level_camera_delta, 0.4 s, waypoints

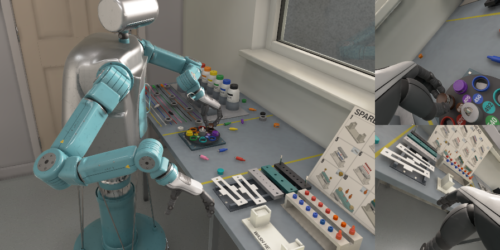R 11 666 779, 0 100 0, 100 0 1, 96, tips 15 -12 123, 23 106 124, 6 106 125. L 109 666 1345, 0 100 0, -98 0 -18, 18, tips 15 -30 124, 24 -63 125, 7 -63 126. Base. Camera 725, 1 45 89, 100 -1 0

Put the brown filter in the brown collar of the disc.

R500500500 L500515500500500500485t500488497i500504499m500508497 B500500500
